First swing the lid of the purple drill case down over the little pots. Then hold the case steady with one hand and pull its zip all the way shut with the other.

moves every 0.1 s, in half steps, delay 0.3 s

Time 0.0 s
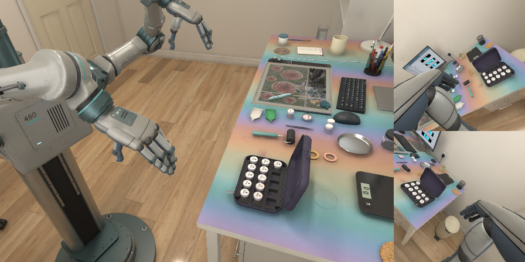C539 R467595351501600500599499484093t515490622i521603619m504605623r487605619l472601598e358557335 L488581456500600500401500516093t515510622i521397619m504395623r487394619l472398598e447595519

hold
Rm500499500
Ri498500500m500485501r500493502l500498501
Ri496500500m500461494r500464501l501481507
Ri495500500m501442477r501442485l504457503
Rm502449466r503439464l509440482
Rm502471471r504462462l509452467
Rr503484472
Rm501497493r501496491l503493484
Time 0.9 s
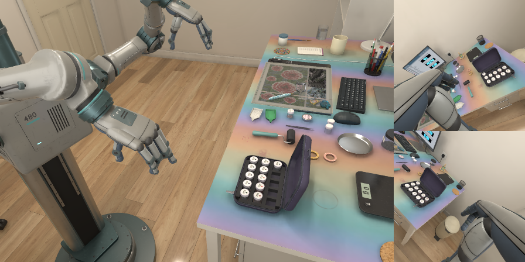C539 R467595351501600500599499484074t515490622i517603619m505555611r487558615l474570605e358557335 L488581456500600499401500516093t515510622i521397619m504395623r487394619l472398598e447595519

Rr500499497
R500504500r500499498l501499498 L500504500
R500516500r500500496e500516500 L500516500e500516500
R500532500e500534500 L500532500e500532500
R500546500r500500498e500544500 L500546500e500544500
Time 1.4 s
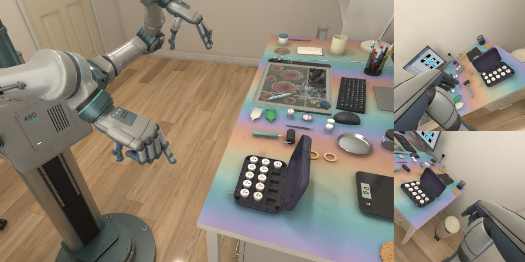C539 R467595351501600500599499484065t515490622i516603619m506537587r491532582l482533572e358557335 L488581456500600499401500516093t515510622i521397619m504395623r487394619l472398598e447595519

R502552499e499544498 L502552499e499550503
R500548500e499542498 L500548500e500546500
R500542500e499542498 L500542500e500542500
R500540500e500540500 L500540500e500540500
R500540500e500540500 L500540500e500540500
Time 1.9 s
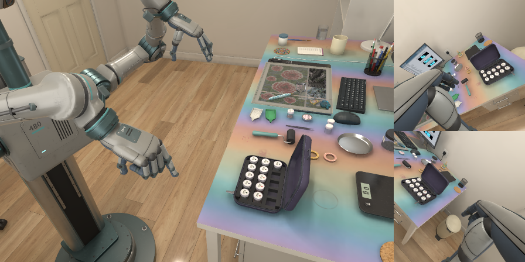C539 R467605351501600500599499484065t515490622i516603619m507536587r491532579l482532571e358565335 L488590456500600499401500516093t515510622i521397619m504395623r487394619l472398598e447605519

R500536500e500540500 L500538500e500538500
R500536500e500540500 L500536500e500536500
R500528500e499536503 L500528500e501530497
R500514500e500524504 L500514500e502518496
hold
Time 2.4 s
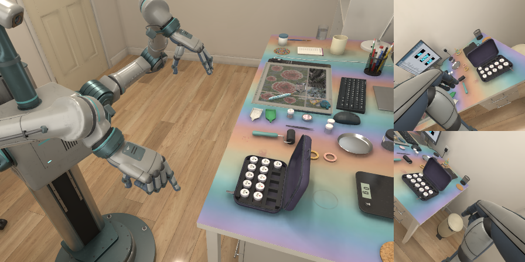C539 R467618351501600500599499484065t515490622i516603619m507536587r491532579l482532571e358577335 L488603456500600499401500516093t515510622i521397619m504395623r487394619l472398598e447616519

hold
hold
L500502500
L502502499
L514504487499502498500
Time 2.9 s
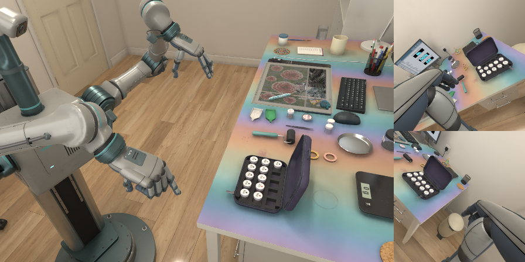C539 R467620351501600500599499484065t515490622i516603619m507536587r491532579l482532571e358582335 L488605456500600500401500516093t515510622i521397619m504395623r487394619l472398598e447620519

L532508475498506497500
L538512471498506497500
L533510474498504497500
L528508477500504496500e515504486
L528508477500506496500e520512483
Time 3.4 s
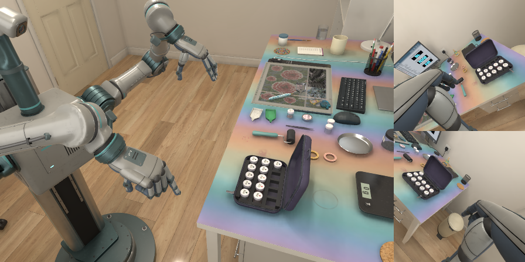C539 R467620351501600500599499484065t515490622i516603619m507536587r491532579l482532571e358582335 L493607453501600499402502519093t515510622i521397619m504395623r487394619l472398598e448620518

L532512475499506498500e525516479
L537512472498506497500e525516476
L542514469498506497500e528518472
L544514468498506497500e527518471
L552518458497508495500e530522464
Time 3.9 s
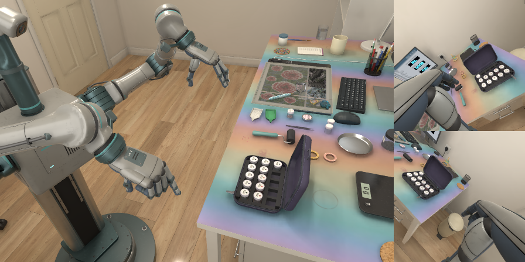C539 R467620351501600500599499484065t515490622i516603619m507536587r491532579l482532571e358582335 L501609446504600498403505523093t515510622i521397619m504395623r487394619l472398598e452621514

L565520448498510492500e534524455
R500500500 L572524444498512492500e534524450
L575526442498512492500e532524447
L573526442498510492500
L574526441497510490500
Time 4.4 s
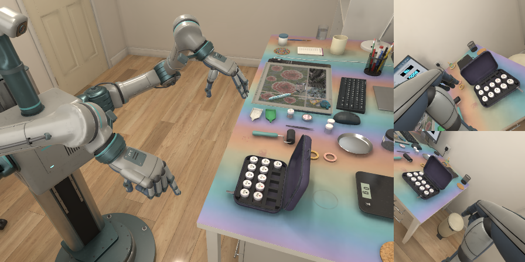C539 R467620351501600500599499484065t515490622i516603619m507536587r491532579l482532571e358582335 L516613434509599496405510531093t515510622i521397619m504395623r487394619l472398598e461626504

L575528442497512490500
L574530443497512490500
L573530442497512490500
L573530442497512490500
L571530443497512490500
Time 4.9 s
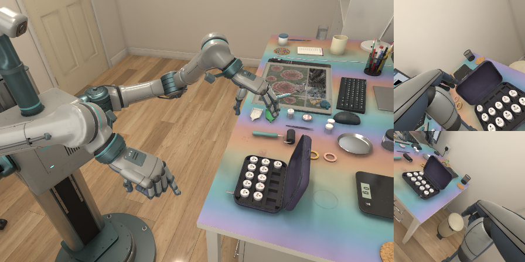C539 R467620351501600500599499484065t515490622i516603619m507536587r491532579l482532571e358582335 L537620418515599492410517541093t515510622i521397619m504395623r487394619l472398598e468631489

L570534445497512490500e510500441
L563532449498508492500e506492446
Re499500498 L554528457e502482448
L543522466e500482452
L533518474e497486460
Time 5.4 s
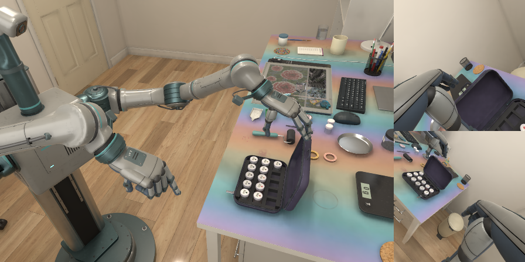C539 R467620351501600500599499484065t515490622i516603619m507536587r491532579l482532571e358582335 L557629402520597487417524550093t515510622i521397619m504395623r487394619l472398598e472634472

L519510484
hold
L501498502
hold
Rt500503500i499498501
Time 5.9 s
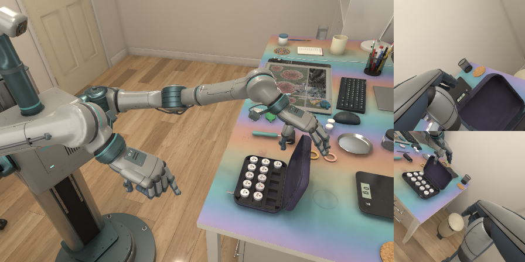C539 R467620351501600500599499484065t515490622i516603619m507536587r491532579l482532571e358582335 L566634394521597487418525551093t515510622i521397619m504395623r487394619l472398598e472630460

R503506510494494494500t500512500i499489503 L500512500500502500500
R508516525486484485500t500512500 L499532503502504503500
R508522534481478479500t500511500i500489503 L495548507503506505500
R509526536478476478500t500512500i500488502 L488554511503506505500
R510524533479478480500t500511500i500488501 L473540518503506505500
R512524532479478480500t500509500i500488501 L459518524504508507500
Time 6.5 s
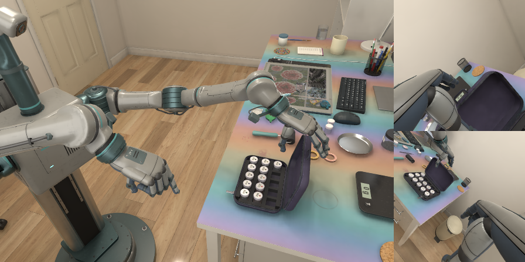C539 R468622353506600495599493489051t515499622i515595621m507536587r491532579l482532571e357582334 L566638395521597487418525552093t515510622i521397619m504395623r487394619l472398598e472631461

R512524532479478480500t500506500i500487500 L452504528509512511500
R512528532479478480500t500504500i500489500 L454498529512516516500i500504502
R514530531479478480500t500505500i500492500 L457484525513520518500i500503501
R512526532477476481500t500507500i500494500 L452478525516522519500
R512526532478476483500t500508500i500496500 L452482525517522518500i499500500
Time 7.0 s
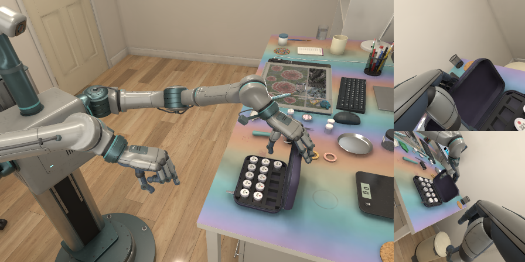C539 R471628362529593478595474514028t515514622i515577623m507536587r491532579l482532571e355582334 L557645400514598490421518559093t515510622i521395618m504395623r487394619l472398598e471637472

R515530533478478483500t500508500 L455492526518524519500i500499500
R516532532478478483500t500501499i500496499 L459504521518524519500
R518530531477476484500t501513496i502485497m500499498r500499497l501500498 L463516517519524517500
R517530529477476484500t500503500i500501500m499500500r500500499l501500500 L470526508521524516500
R520534530477476484500t501515496i502488497m500499498r500499497l501500498 L480534502522524515500
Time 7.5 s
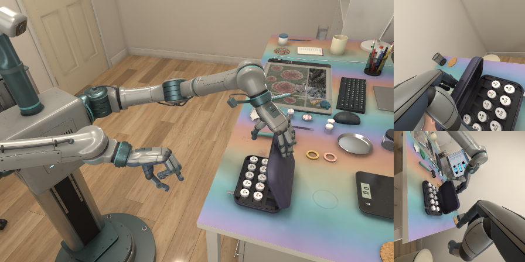C539 R476636370550580468584464541013t515523622i515567623m507536587r491532579l482532571e359583334 L544642408497600504434495575093t515510622i521396619m504395623r487394619l472398598e471630475

R521534527475476485500t500498501i499508501m500499500r500500499l501500500 L489538497523522512500
R523534528476474486500t499498501m500500501r500500501l500500501 L494540494523524512500
R523534528477474488500r500500501e531546486 L499536494519524510500
R524536525477474488500m500501501 L499532494513522506500
R527536523477472488500 L499532498508520502500
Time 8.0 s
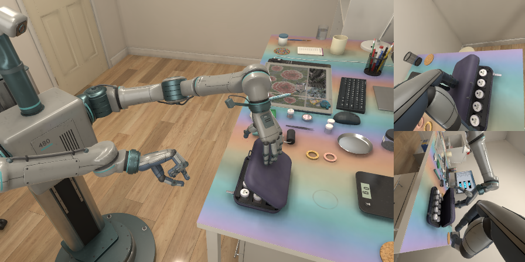C539 R482644379568564464566466567000t516535620i517557621m506535585r491531577l482532569e367591331 L536649411487596526455471584093t515510622i521397619m504395623r487394619l472398598e471627470

R528536525476472491500 L499530503503518501500
R529538522476472491500 L500528504500512500500
R532538519479472491500 L501524502
R534540515480470493500 L500516500
R537540511480470493500
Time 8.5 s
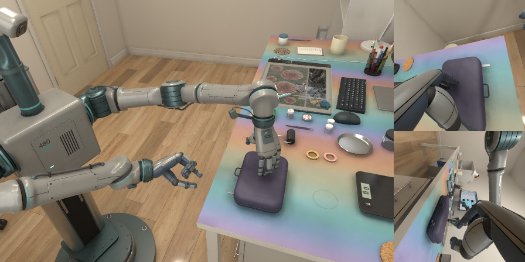C539 R489654386582549471544478587007t515529622i515566622m506536587r491531578l482532570e376603329 L536658411489591539474459588093t515510622i521397619m504395623r487394619l472398598e471627462

R540540509482472492500 L501514502
R541540506483472494500 Lm501497500
R539538500489482497500 Lm501496500
R534532499
R522520501500498500500 Lm501495500
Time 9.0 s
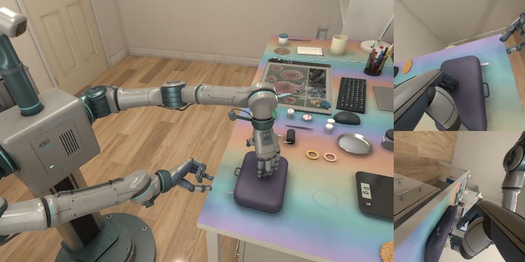C539 R499664391592538486517495598007t515529622i515566622m506536587r491531578l482532570e384618329 L536660411491592538475461589093t515510622i521397619m504397623r487394619l472398598e472628464

R510508501 Lm501494500
hold
Lm501494499
Lm501493499
hold
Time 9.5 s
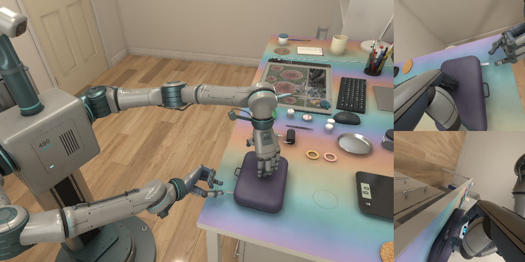C539 R506670391593536493508500600007t515529622i515566622m506536587r491531578l482532570e389629331 L536660411491592537475462589093t515510622i521397619m504397623r487394619l472398598e472628464

Lm501493498
R503502498 Lm501492498
hold
R504502500
Lm501491498
hold
R503504498
R512512497 Lm501491498
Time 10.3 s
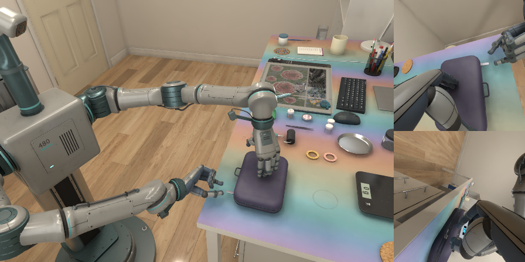C539 R507670391593536492508500600007t515529622i515566622m506536587r491531578l482532570e389629331 L536660411491592537475462589093t515510622i521397619m504397623r487394619l472398598e472628464

R522518499
R525520499 Lm501490498
R524520498
R521518497
R518514499
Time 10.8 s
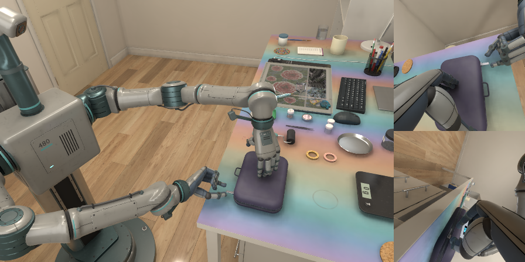C539 R510672391593536493508500600007t515529622i515566622m506536587r491531578l482532570e390631333 L536660411491592537475461589093t515510622i521397619m504396623r487394619l472398598e472628464

R511510498
Lm501489498
hold
Rt500505500
hold
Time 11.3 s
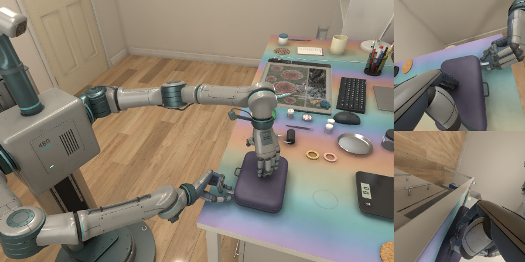C539 R513676391593536493508500600007t515529622i515566622m506536587r491531578l482532570e393636336 L536660411491592537475461589093t515510622i521397619m504396623r487394619l472398598e472628464

Rt500505500
Rt500504500 Lm500489498
Rt500503500
Rt500503500i500502500 Lm500488497
Rt500503500i499505500
Rt500503500
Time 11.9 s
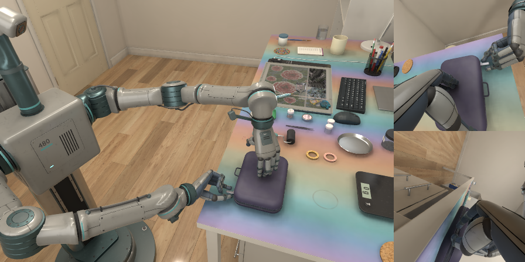C539 R513675391593536492508500600001t515536622i515566622m506536587r491531578l482532570e393636336 L536660411491592537475462589093t515510622i521397619m504396623r487394619l472398598e472628464

Rt500501500i500505500
Rt501503498i501499500m500500499r500500499
Rt501508497i501492500m500498496r500499496l501500497
Rt502513494i502486498m500498496l502499496
Ri501488498m500498496r500499496 Lm501487496
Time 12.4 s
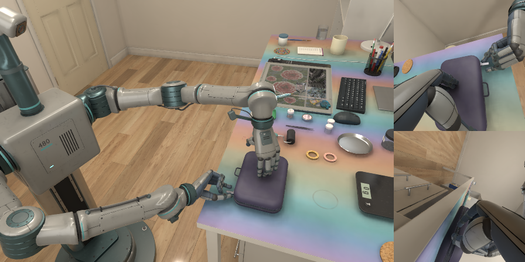C539 R513675391593536492508500600001t515538622i515571622m506536587r491531578l482532570e393636336 L536660411491592537475462589093t515510622i521397619m504396623r487394619l472398598e472628464

Rt500507498i500495499m500498496r500499496l502500496
Rt501510496i501493498m500498496r500499496l501499496
Rm500498496r500499496l501499496
Rm500499496r500499496l501499496
Rt500510496m501499496r500499496l501500497
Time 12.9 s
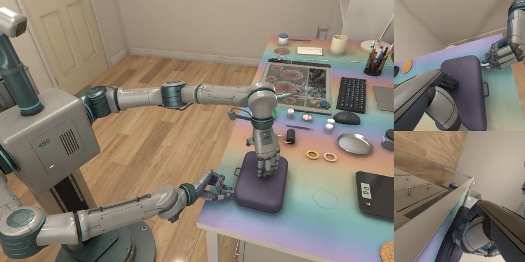C539 R513676391593536492508500600000t516543620i516562622m506535583r492530574l483531565e393636336 L536660411491592537475462589093t515510622i521397619m504395623r487394619l472398598e472628464

Rm501499496r500499496 Lm500487497
Ri501492498m500499496r500499496l500500498
Rm500499496r500500496l500501498
R505502504 Lm500487496
R509502516m500499496r500500497l500501499
R512502528
R516502539m500499496r500500497
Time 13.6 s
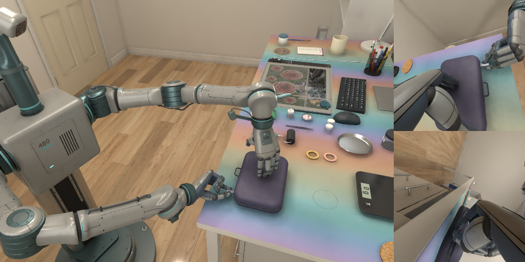C539 R513675391593536492508500600000t516544620i516563622m506534578r492528567l483530558e393636336 L536660411491592537475461589093t515510622i521397619m504395623r487394619l472398598e472628464

R518502547m500499496r500501498
R520502551 Lm500490498
R522502554m500499497
R522502554
R520502555 Lm501493499
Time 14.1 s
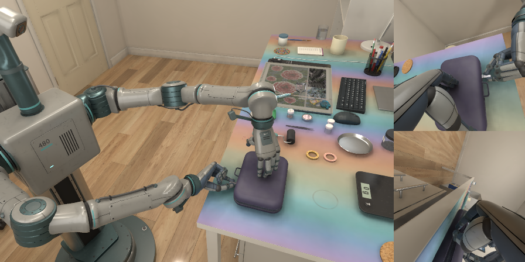C539 R517675401593536492508500600000t516544620i516563622m507533572r492528564l483531556e397635342 L536660411491592537475462589093t515510622i521397619m504392622r487394619l472398598e472628464

R521502552 L500516500m501494499
R521502552 Lm501496499
R520502551 Lm501498500
R518502547 Lm501500500
R515502538 Lm501501501
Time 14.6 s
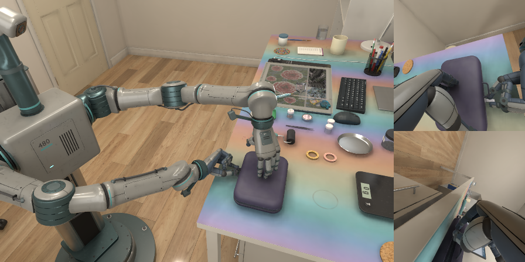C539 R523675416593536492508500600000t516544620i516563622m507533570r492529564l483531556e404635354 L536659411491593537475462589093t515510622i521397619m503389622r487394619l472398598e472628464

R512502528 Lm501502501
R510502522 Lm502503501
R507502517 Lm502504501
R503502510500500500500 Lm502505501
Lm502505501
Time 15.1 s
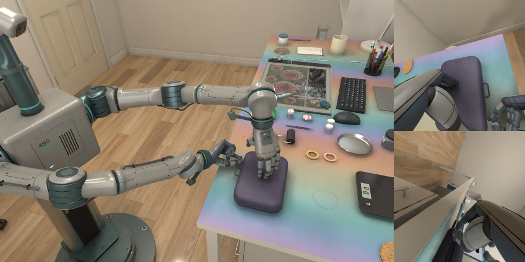C539 R526675426593536492508500600000t516544620i516563622m507533570r492529564l483531556e408635366 L536659410491593537475462589093t515510622i521397619m503389622r487394619l472398598e472628464

R502502503t501510496
Lm502505502
Lm502505502
Rt500507497i500495499
R501502502t500502499i500499500r500500499 Lm502506502
